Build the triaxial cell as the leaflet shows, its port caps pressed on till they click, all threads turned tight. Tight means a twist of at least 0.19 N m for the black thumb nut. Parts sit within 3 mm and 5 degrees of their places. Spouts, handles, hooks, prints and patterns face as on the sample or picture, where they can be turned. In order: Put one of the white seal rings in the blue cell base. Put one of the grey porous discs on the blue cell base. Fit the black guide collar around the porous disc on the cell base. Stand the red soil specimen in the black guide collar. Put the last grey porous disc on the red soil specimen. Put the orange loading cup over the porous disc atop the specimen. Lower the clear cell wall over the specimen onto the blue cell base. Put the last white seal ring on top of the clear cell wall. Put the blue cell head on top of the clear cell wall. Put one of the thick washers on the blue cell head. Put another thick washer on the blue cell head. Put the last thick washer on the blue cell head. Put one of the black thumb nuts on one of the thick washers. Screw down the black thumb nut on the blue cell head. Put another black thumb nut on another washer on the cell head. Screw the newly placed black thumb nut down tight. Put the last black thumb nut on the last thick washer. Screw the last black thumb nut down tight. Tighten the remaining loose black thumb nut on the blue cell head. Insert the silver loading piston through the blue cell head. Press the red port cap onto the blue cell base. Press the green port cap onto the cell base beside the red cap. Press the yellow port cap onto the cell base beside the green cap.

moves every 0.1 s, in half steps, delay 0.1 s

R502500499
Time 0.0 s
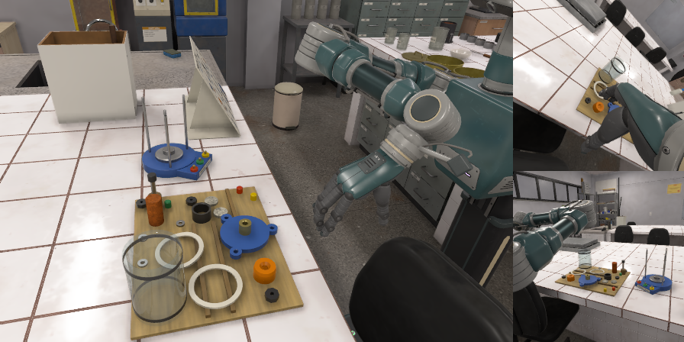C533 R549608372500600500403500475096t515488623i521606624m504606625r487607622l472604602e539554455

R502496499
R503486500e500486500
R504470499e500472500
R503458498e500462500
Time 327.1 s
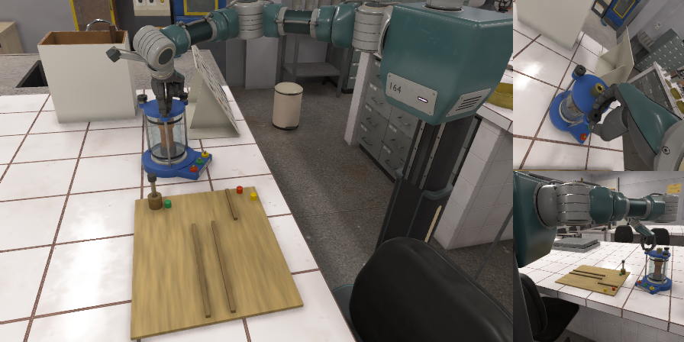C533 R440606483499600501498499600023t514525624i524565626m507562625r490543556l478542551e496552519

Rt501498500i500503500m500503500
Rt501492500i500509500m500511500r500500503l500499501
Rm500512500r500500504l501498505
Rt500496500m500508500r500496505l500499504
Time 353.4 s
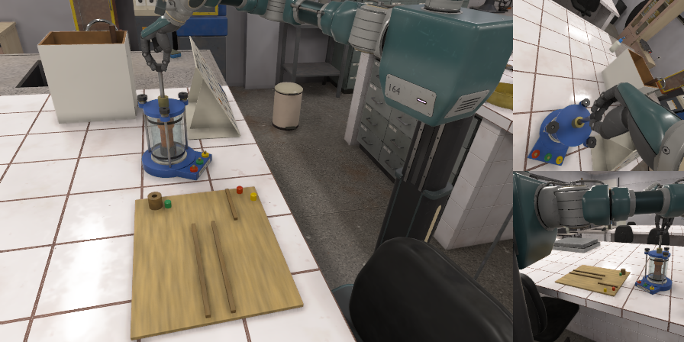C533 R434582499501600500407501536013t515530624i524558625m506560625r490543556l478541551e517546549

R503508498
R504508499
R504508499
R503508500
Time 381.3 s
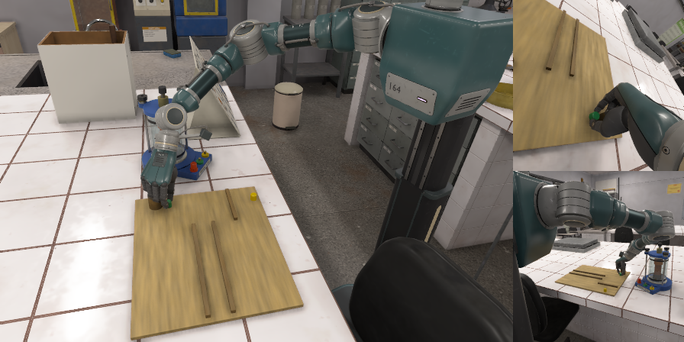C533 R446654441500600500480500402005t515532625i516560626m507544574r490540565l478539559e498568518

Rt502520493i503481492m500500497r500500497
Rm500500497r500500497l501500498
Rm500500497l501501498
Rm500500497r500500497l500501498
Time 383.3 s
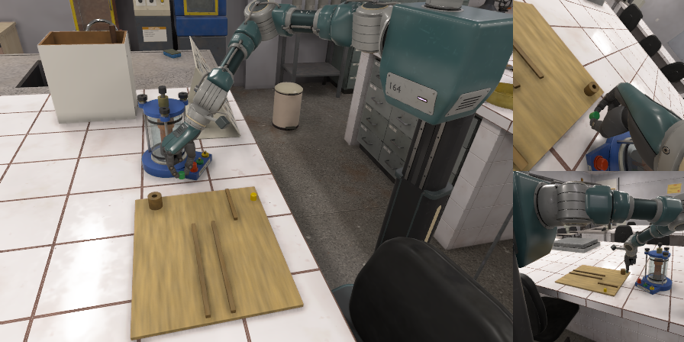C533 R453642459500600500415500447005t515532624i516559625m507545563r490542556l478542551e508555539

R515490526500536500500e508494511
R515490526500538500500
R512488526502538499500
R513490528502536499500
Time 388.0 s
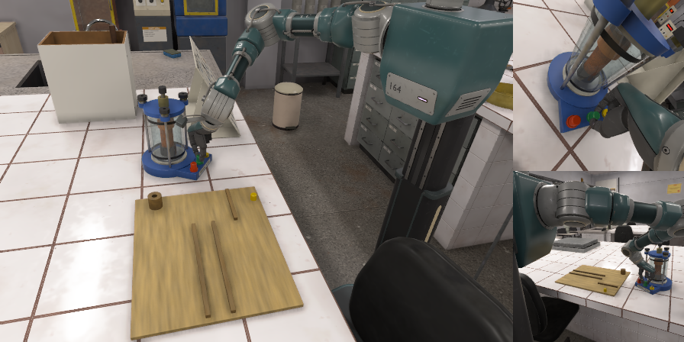C533 R461649493503600497441504581005t516532624i516559625m507545563r490543556l478542551e509560539

R502500499
hold
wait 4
R504504499t504531487i505472487
R504508499t506541478i508463478
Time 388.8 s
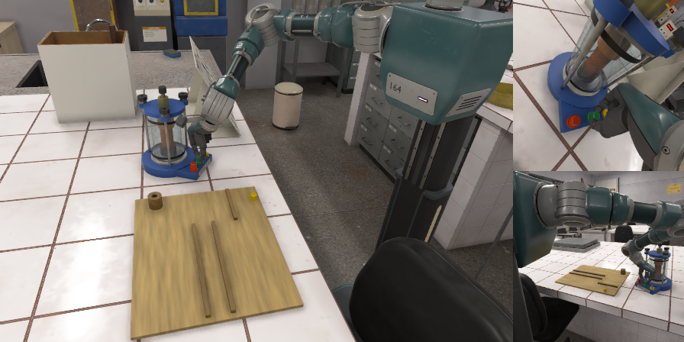C533 R461649493503600497441505581005t515532624i516559625m507545563r490543556l478542551e509560539

R502510499t506542477i508462477
R502514499
R503516500i508462477
R503518500t508540478
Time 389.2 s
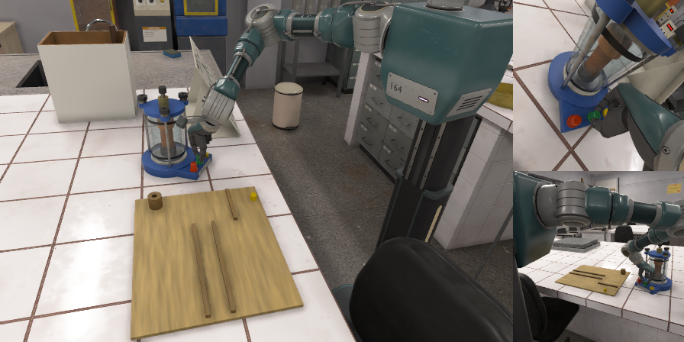C533 R461650493503600496441504581003t514534623i516559625m507545563r490543556l478542551e509560538

R503520500
R503524500t507540478i509461476
hold
hold
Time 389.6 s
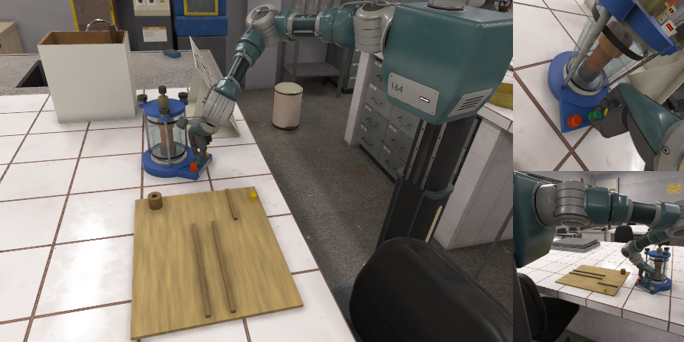C533 R461651493502600496441504581003t515534624i516559625m507545563r490543556l478542551e509561538

R503514500
R503510500
R503504500
R503500500
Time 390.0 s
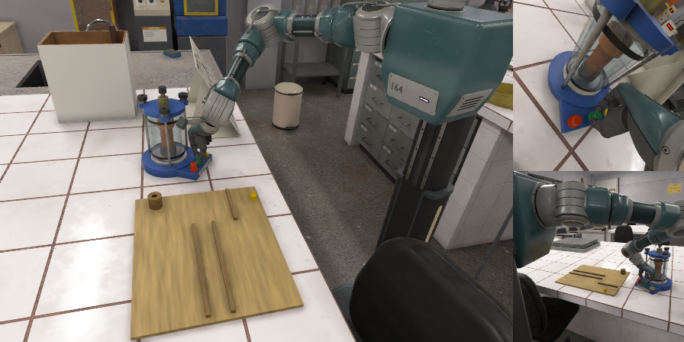C533 R460651493502600496441504581003t515534624i516558624m507545563r490543556l478542551e509560538

R503496500
R504492499
hold
R502492499
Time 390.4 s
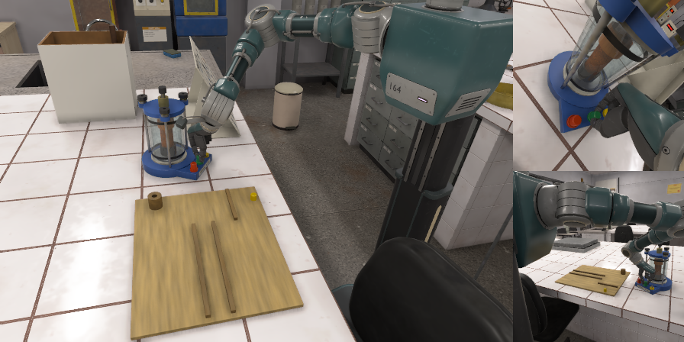C533 R461650493503600497441504581003t515534624i516558625m507545563r490543556l478542551e509560538

hold
hold
R504498499
hold
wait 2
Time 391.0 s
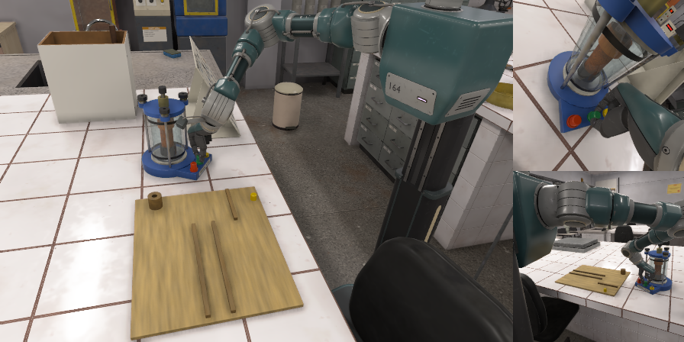C533 R461650493503600497441504581003t515534624i516558625m507545563r490543556l478542551e509560539

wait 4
Rt504530487i506471486
Rt501509497i502491497
Rt500499500i500501500
Rt500499500i500501500
Rt500499500i499502500
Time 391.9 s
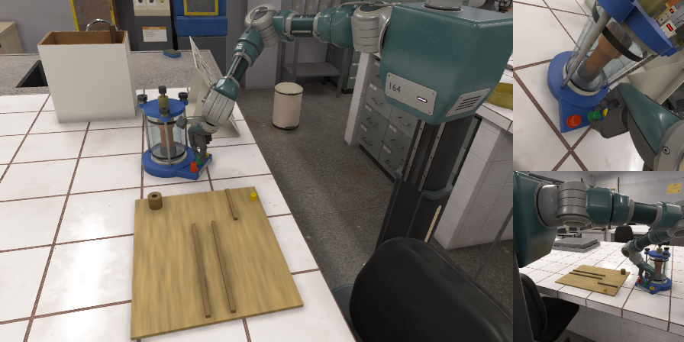C533 R461650493503600497441504581006t515531624i516560625m507545563r490543556l478542551e509560539

Rt500499500i499502500
R502500499t500494500i499506500m500500502r500499502l500499501
Rt500492500i500508500m500498504l500498503
Rt500495500i500506500m500497505r500498506l501498506
Rm499500505r500499504l500499504
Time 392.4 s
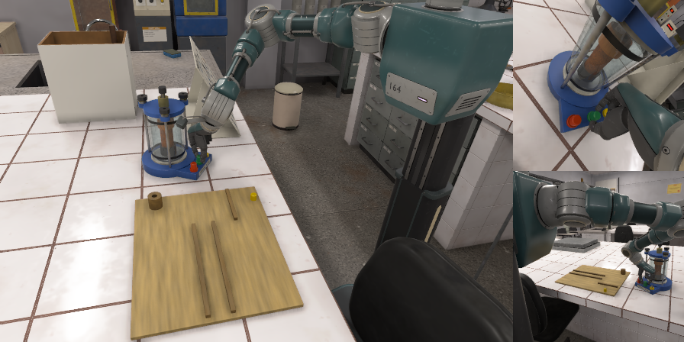C533 R461650493503600497441505581014t515526624i515566625m507545565r490542558l478541552e509560539

Rm499500506l500500502
Rm500500503r500500502l500500502
Rm500500502
Rm500500502r500500502
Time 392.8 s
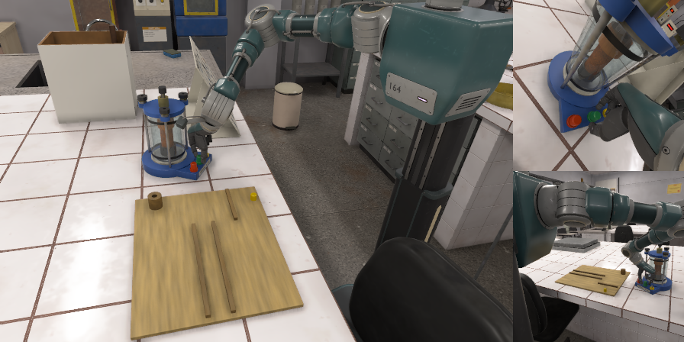C533 R461650493503600497441505581017t515524624i515569625m506543571r490541562l478540557e509560539

R504492499r500500502l501500501
R509470498m500500502r500500502l501500501
R513448498r500500502
R524442495m500501501l500499501
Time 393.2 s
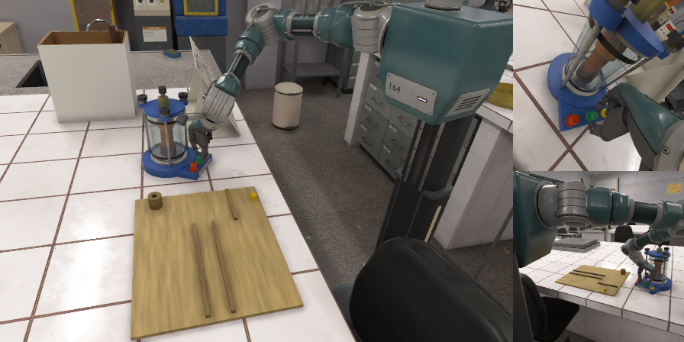C533 R461646493503600496441505581017t515524624i515569625m506543573r490541565l479540559e510559539

R531444491
R526450491
R520458487500496500500
R528478474500488500500
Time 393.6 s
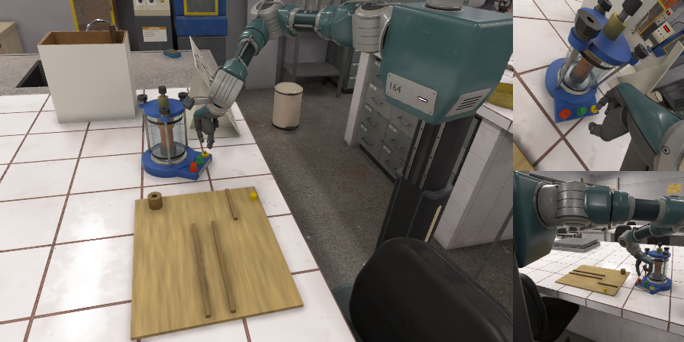C533 R466635491503600496441504580017t515524624i515569625m506544574r490540566l478539559e512556543

R545498456501480502500
R563510437501474502500
R573516427501470502500e477516470
R577518422502466503500e471518462
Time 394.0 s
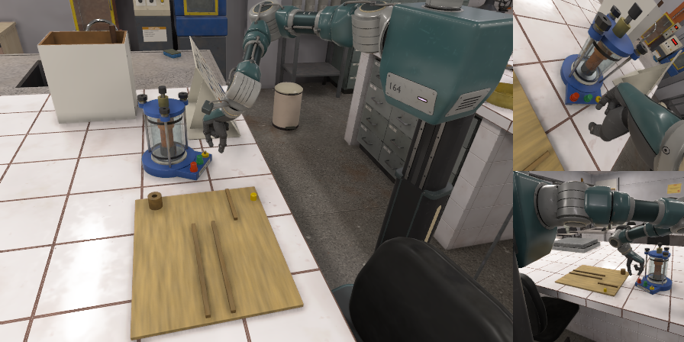C533 R477634481502600497428503570017t515524624i515569625m506544574r490540566l478539559e511557542

R577518422502466503500e468522454
R578520424501466502500
R576520425501468502500
R573520430501470502500
